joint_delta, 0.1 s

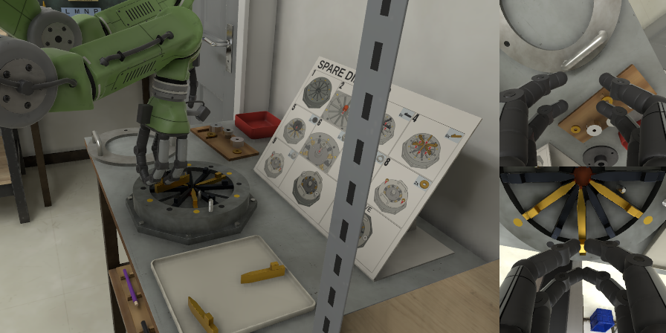R joints -40 -20 63 56 128 142 -129, 335 32 90, -18 -9 -98, 41 -91 1, 2, tips 19 -9 146, 18 9 146, -18 4 146, -18 -5 145. L joints 26 -12 49 71 128 137 -19, 438 372 109, 0 0 -100, 52 85 0, 34, tips 18 25 147, 18 -25 147, -18 -25 147, -18 25 147. Torso joints 817. Base. Camera 257 -685 472, 30 84 -44, 95 -31 6

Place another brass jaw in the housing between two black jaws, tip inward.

R504501483512516482515498t500523487i500468481m500471480r500528482 L500500500500500500500499t500500500i500500500m500499500r500500500 B500500500
